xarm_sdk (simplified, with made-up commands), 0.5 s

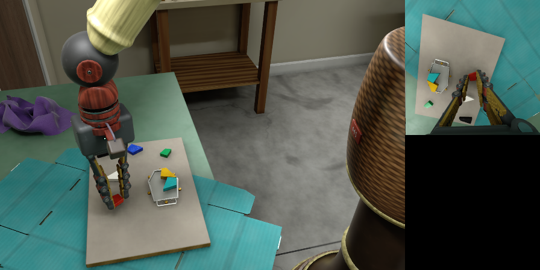R 701 170 56, 0 0 -100, 85 53 1, 20. Camera 516 671 584, 3 -79 -61, -100 -4 0
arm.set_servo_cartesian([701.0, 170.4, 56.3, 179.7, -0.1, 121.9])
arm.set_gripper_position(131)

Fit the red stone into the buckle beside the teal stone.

arm.set_servo_cartesian([647.7, 152.1, 63.3, 179.6, 0.0, 170.1])
arm.set_gripper_position(114)
